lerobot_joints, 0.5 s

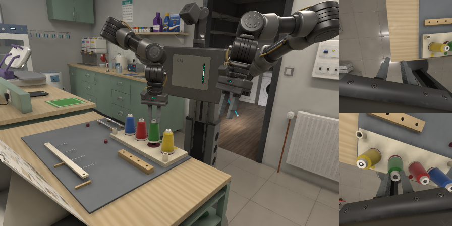R joints 113 2 -108 114 -65 15 3, 414 -24 152, 0 0 -100, 32 -95 0, 25. L joints 136 48 -122 123 -69 19 -46, 473 310 266, 19 -10 -98, -48 -88 0, 30. Torso joints 777. Base. Camera 1160 506 476, -82 -49 -30, -53 85 4
{"right_j1.pos": 113.0, "right_j2.pos": 2.3, "right_j3.pos": -107.9, "right_j4.pos": 114.2, "right_j5.pos": -65.5, "right_j6.pos": 14.5, "right_j7.pos": 2.8, "right_grip.pos": 23, "left_j1.pos": 136.0, "left_j2.pos": 48.4, "left_j3.pos": -121.6, "left_j4.pos": 123.1, "left_j5.pos": -68.5, "left_j6.pos": 18.5, "left_j7.pos": -45.7, "left_grip.pos": 27, "t1.pos": 777.3, "forward.pos": 0.0, "left.pos": 0.0, "turn_left.pos": 0.0}

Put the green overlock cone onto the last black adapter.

{"right_j1.pos": 110.8, "right_j2.pos": 1.6, "right_j3.pos": -110.0, "right_j4.pos": 114.1, "right_j5.pos": -64.2, "right_j6.pos": 11.5, "right_j7.pos": 2.8, "right_grip.pos": 0, "left_j1.pos": 135.9, "left_j2.pos": 48.4, "left_j3.pos": -121.7, "left_j4.pos": 123.1, "left_j5.pos": -68.5, "left_j6.pos": 18.5, "left_j7.pos": -45.7, "left_grip.pos": 27, "t1.pos": 777.6, "forward.pos": 0.2, "left.pos": 0.0, "turn_left.pos": 0.0}
